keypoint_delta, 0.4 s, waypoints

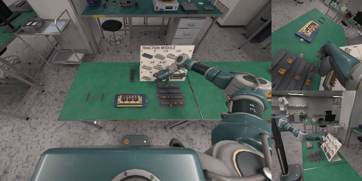R 196 603 403, 2 99 -14, -100 2 0, 9, tips 17 30 107, 18 64 108, 7 43 74, -10 40 66, -21 39 60. Base. Head 0 60. Camera 689, 0 87 50, 100 0 0

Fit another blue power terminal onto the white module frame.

R593510528490501504498499504t500500500i500500500m500500500r500501499l499500499 B500500500
